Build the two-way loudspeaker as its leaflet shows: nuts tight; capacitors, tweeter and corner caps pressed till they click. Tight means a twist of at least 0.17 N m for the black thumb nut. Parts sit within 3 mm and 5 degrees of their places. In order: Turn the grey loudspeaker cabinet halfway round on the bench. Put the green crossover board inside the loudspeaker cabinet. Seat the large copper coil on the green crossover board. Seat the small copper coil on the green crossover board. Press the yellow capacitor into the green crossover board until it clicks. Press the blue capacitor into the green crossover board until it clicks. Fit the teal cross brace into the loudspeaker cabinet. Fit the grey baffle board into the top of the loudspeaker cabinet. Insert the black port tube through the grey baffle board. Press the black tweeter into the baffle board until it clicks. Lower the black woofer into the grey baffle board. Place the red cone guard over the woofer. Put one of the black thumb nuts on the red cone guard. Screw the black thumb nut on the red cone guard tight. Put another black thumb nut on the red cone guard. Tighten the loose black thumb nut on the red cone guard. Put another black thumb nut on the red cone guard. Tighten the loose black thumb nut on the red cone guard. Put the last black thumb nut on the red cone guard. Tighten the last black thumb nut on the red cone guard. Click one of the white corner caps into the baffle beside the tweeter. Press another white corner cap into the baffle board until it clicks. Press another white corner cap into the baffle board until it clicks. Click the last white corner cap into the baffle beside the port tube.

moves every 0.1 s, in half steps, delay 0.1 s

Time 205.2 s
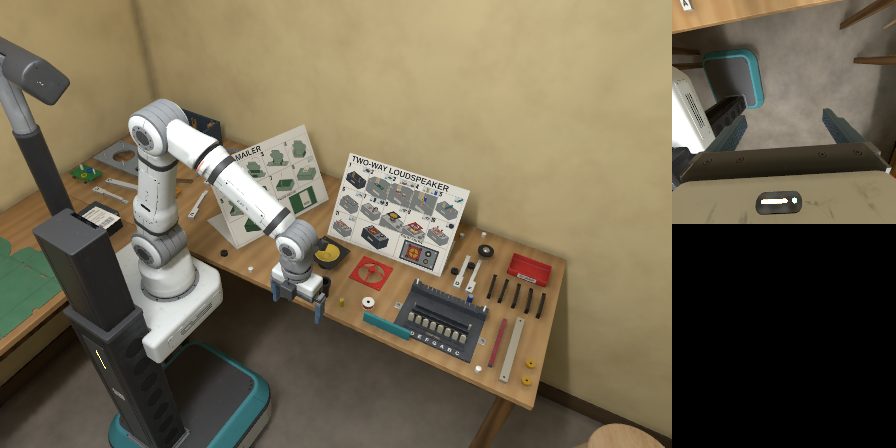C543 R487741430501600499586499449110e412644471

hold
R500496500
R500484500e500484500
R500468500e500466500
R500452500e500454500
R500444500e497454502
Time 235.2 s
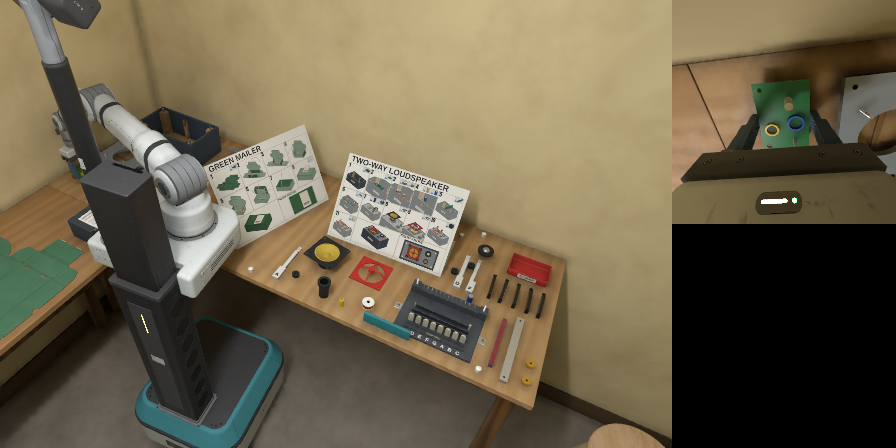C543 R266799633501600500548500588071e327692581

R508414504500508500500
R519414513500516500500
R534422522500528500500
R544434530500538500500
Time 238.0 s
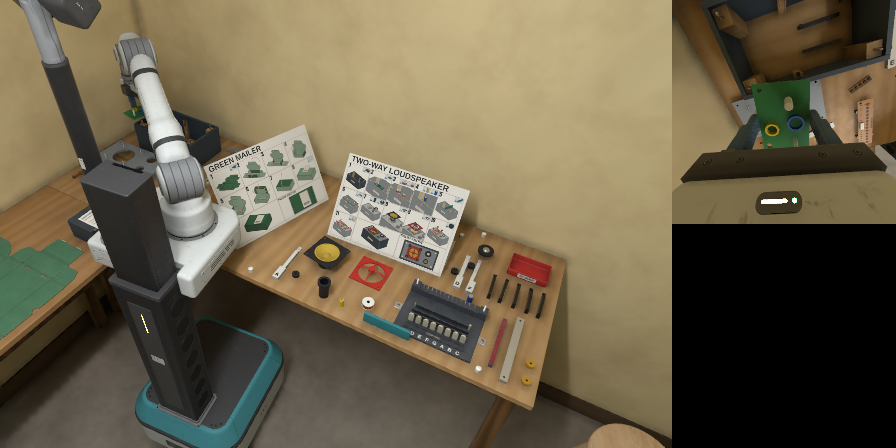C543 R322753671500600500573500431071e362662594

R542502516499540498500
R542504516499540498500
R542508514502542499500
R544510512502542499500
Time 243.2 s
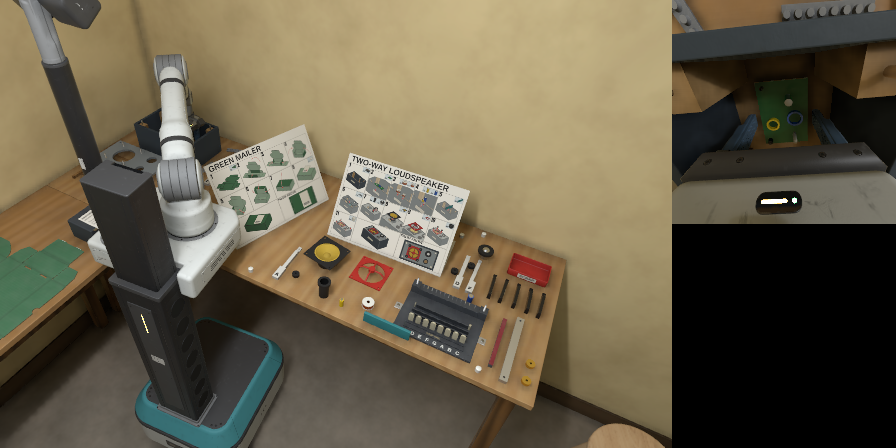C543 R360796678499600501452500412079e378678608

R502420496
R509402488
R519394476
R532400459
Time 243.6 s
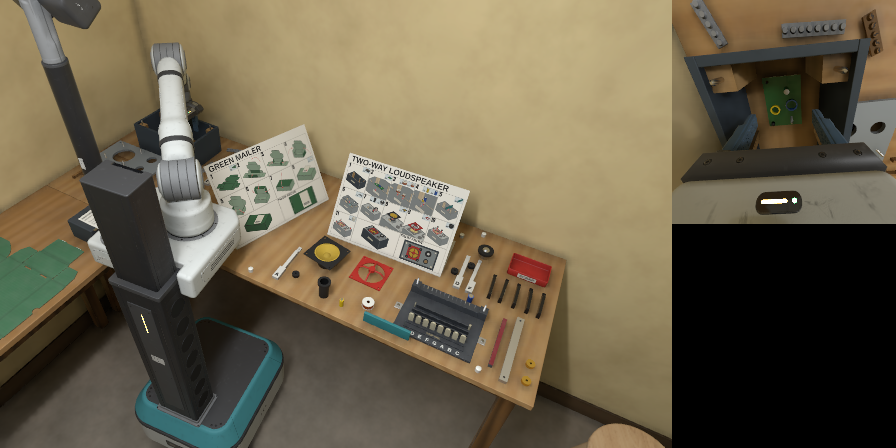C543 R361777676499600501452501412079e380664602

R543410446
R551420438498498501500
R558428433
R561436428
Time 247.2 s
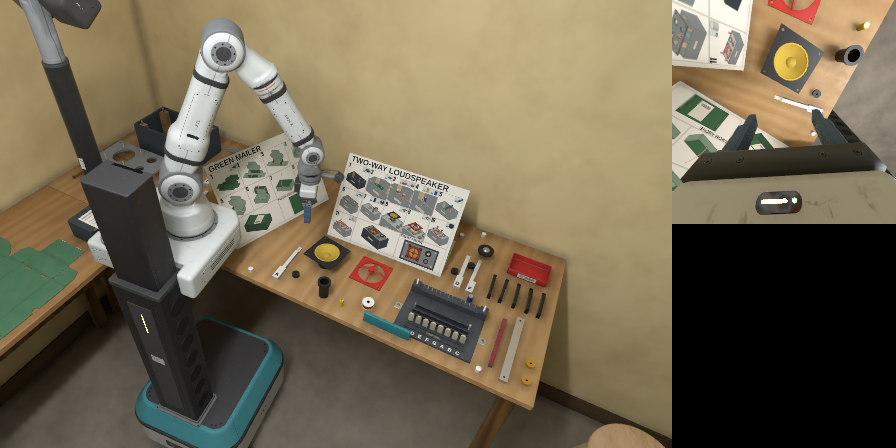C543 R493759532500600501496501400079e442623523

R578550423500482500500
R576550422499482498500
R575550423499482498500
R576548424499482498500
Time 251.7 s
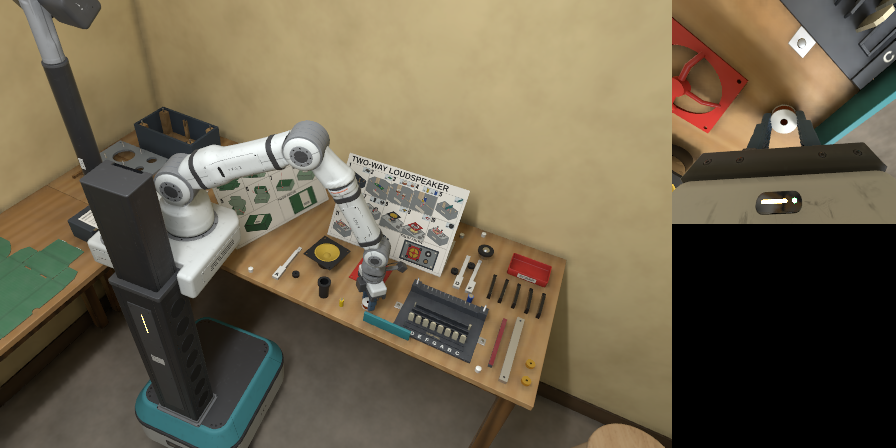C543 R538804485500600500532500405035e488668496

R501466502
R500448500
R500430500
R498418501
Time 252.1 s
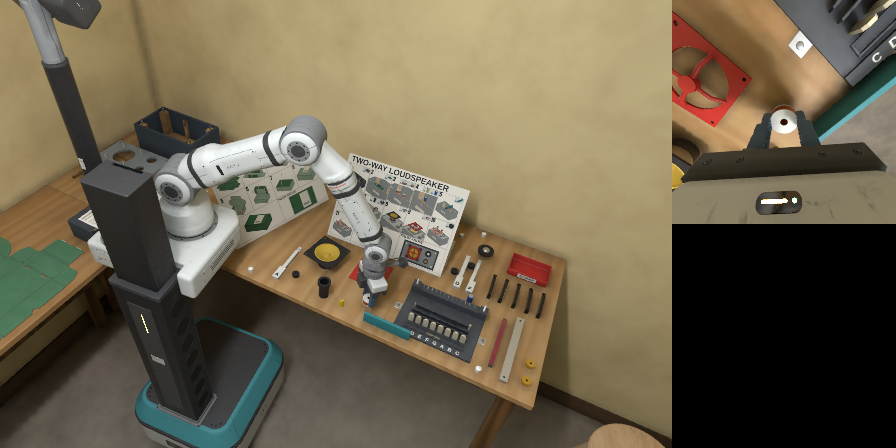C543 R539796485500600500532500405035e484661497

R491414512500498500500
R476418528500496500500
R457424546500494500500
R443428561500492500500
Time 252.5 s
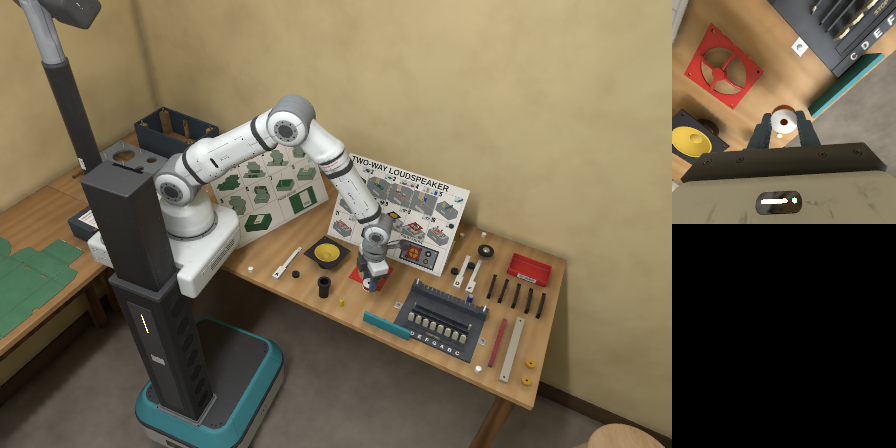C543 R535779488500600500534500406035e475648502

R435434570500490500500
R431442575501490502500
R430448576501490502500
R430450576501488502500
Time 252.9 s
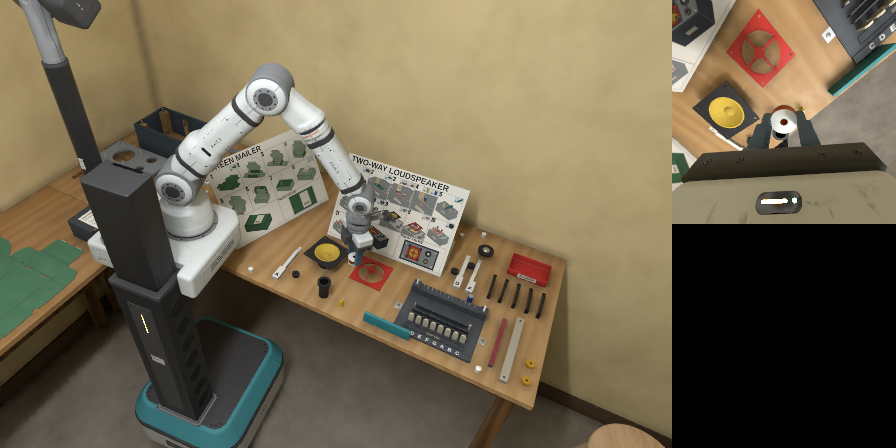C543 R522766503500600500540500408035e462634511

R428450578500488500500
R428452580500490500500
R428454580501490502500
R428456580501488502500
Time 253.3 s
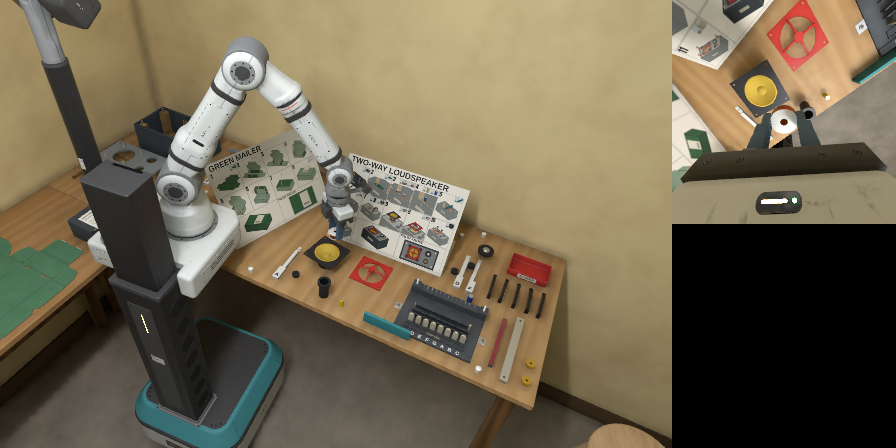C543 R507756519501600499547499412035e446624519

R428458580501488502500
R428458580501488502500
R428460580501488502500
R426462582500488500500
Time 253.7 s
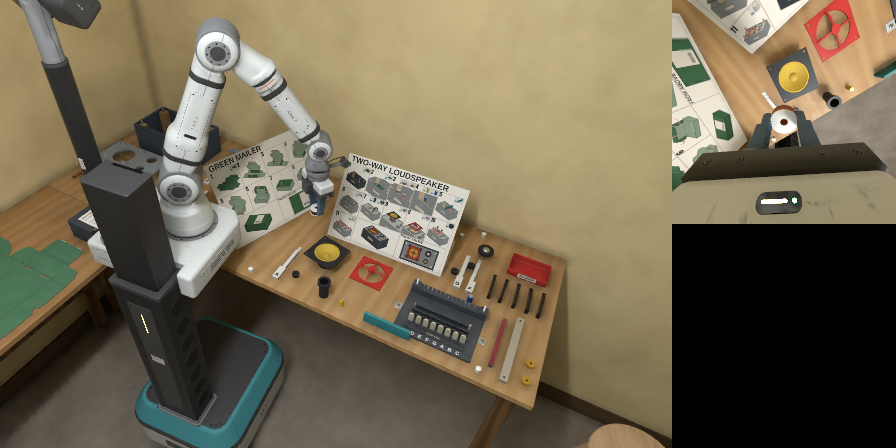C543 R492748535500600500555500416035e430618524

R424464583500486500500
R424464583501484502500
R426468582501484502500
R424470583501482502500
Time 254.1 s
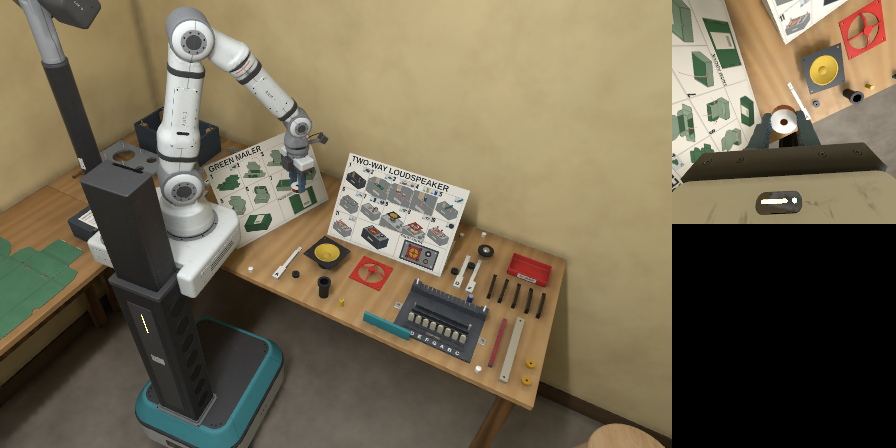C543 R476740552500600499563499422035e416615524

R423472584501482502500
R423472584501480502500
R424476586501480502500
R424478586501478502500
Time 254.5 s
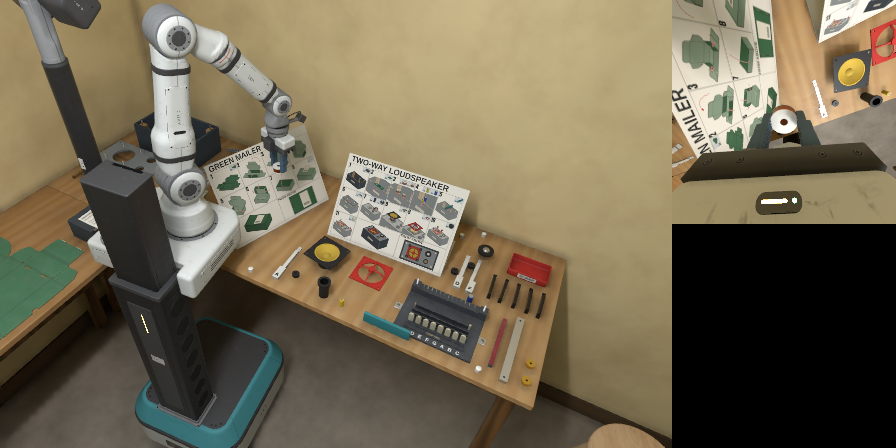C543 R460735569500600499573499431035e408614523

R422482587501476502500
R421484585501474502500
R419490586501474502500
R421492588501472502500
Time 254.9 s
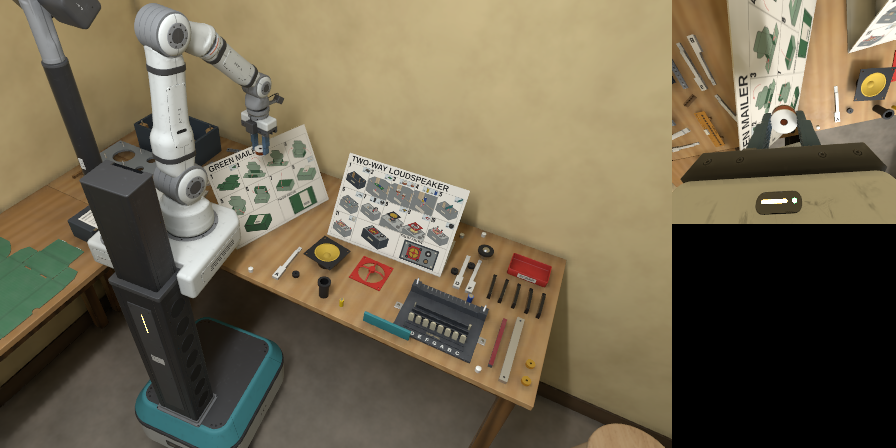C543 R444731586500600499583499445035e406614526

R421496588501470502500
R421500588501468502500
R419504586501466502500
R419508586501464502500
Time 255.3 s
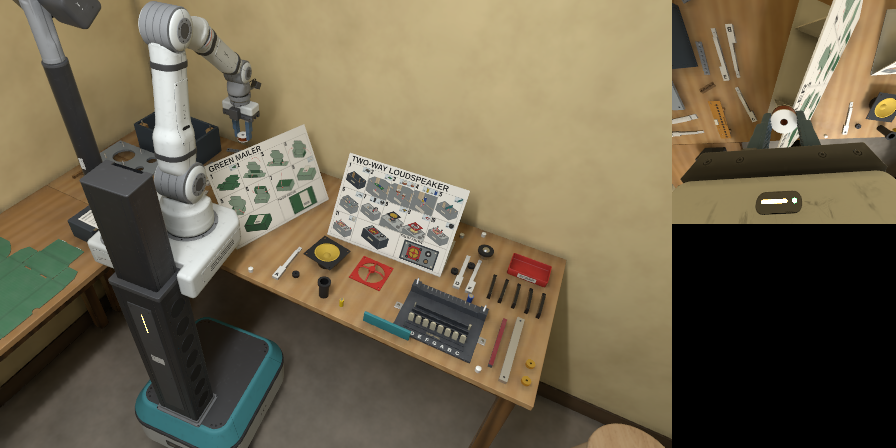C543 R427731603500600499593500464035e406615535

R418512588501464502500
R418514588500464500500
R421516588500464500500
R421518588501462502500
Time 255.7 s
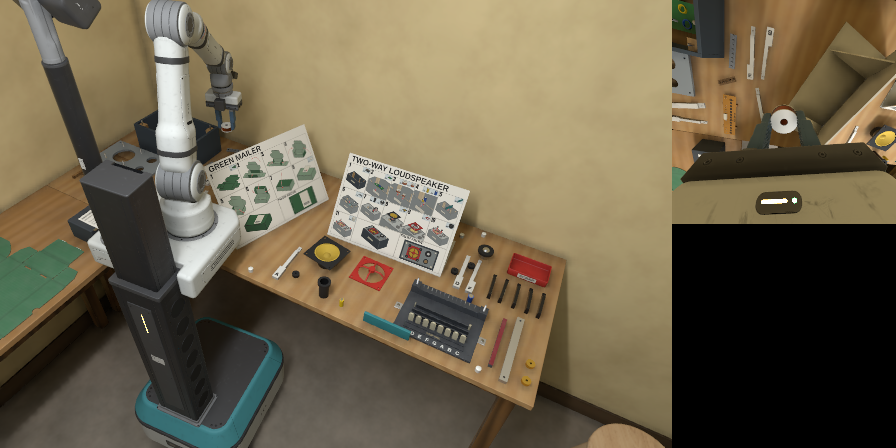C543 R410733620501600499599499488035e403619549

R422520587501462502500
R423524588503462500500
R423528588501462502500
R425532587501462502500
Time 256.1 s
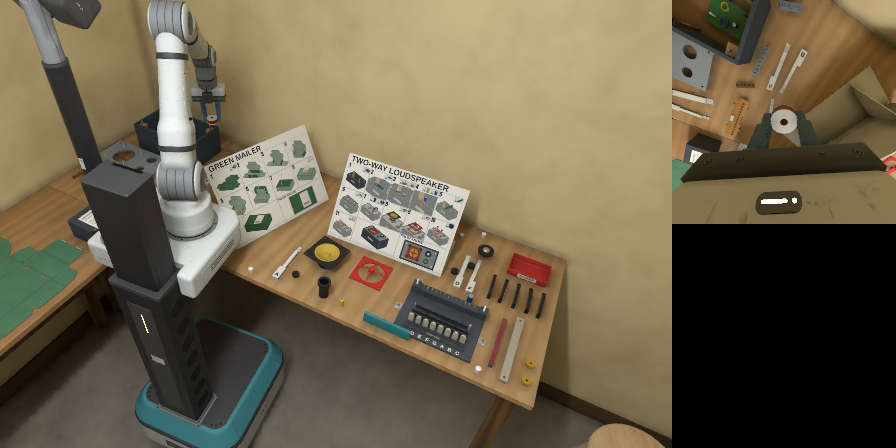C543 R394738637501600500599499515035e398625564

R428538588501462502500
R429544586501462502500
R434552583501462502500
R439562579501464502500
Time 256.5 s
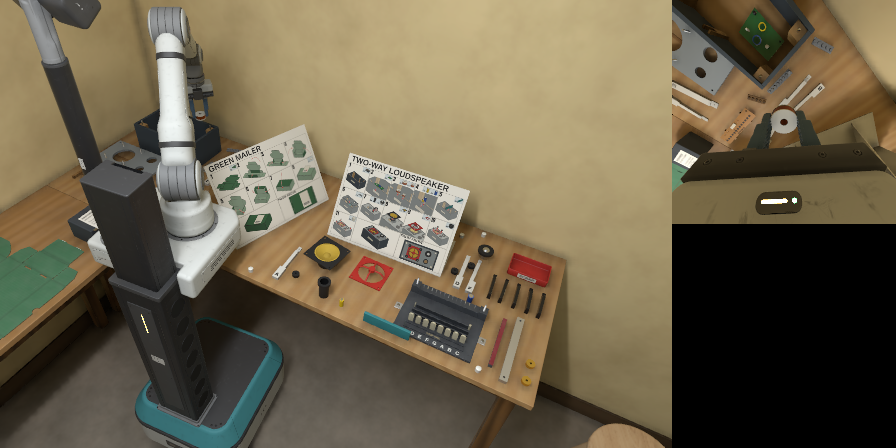C543 R379745654500600499591500541035e390637580

R446576572503468500500
R453588562502472499500
R462600550500476500500
R473608537501482502500
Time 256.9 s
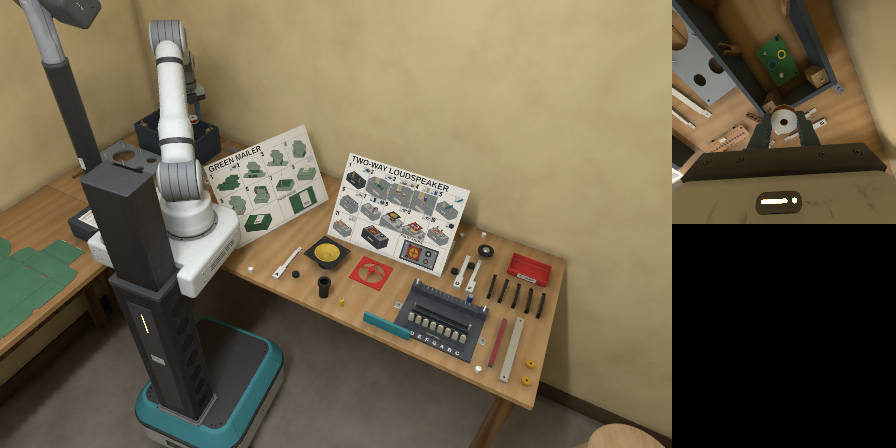C543 R369761668501600500580500560035e384653595

R482606526501488502500
R489596515
R495576506502496499500
R500550503
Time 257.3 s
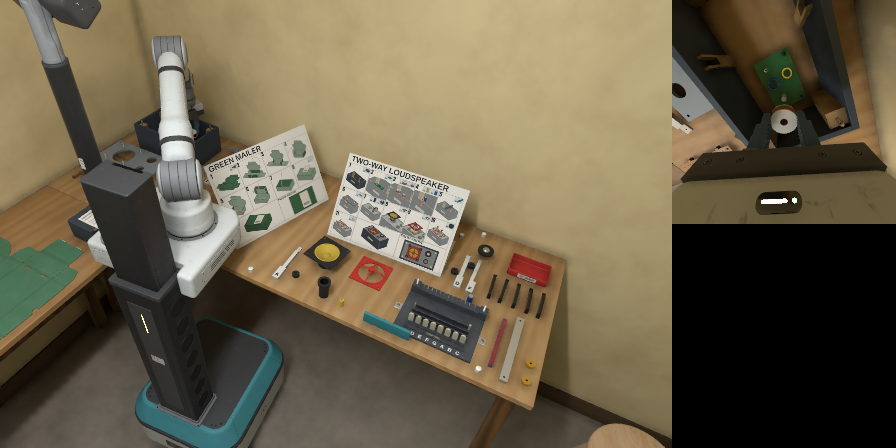C543 R365782673500600499575500566035e381666603

R500526500
hold
hold
hold
